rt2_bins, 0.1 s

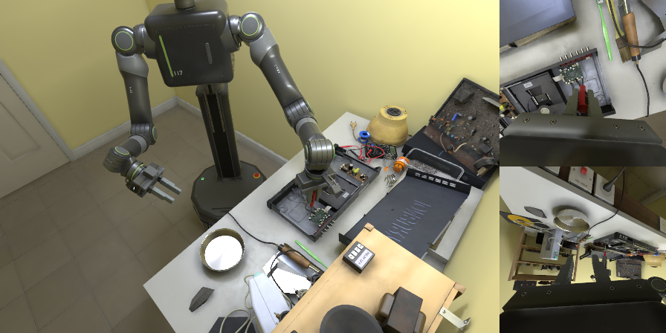R 599 -50 191, 33 79 -51, -94 27 -19, 35. L 598 399 133, 0 0 -100, 31 -95 0, 16. Camera 1127 253 846, -70 -6 -72, 0 100 -9

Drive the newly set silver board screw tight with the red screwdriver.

0 128 128 128 128 128 128 174 128 128 129 127 128 147 254
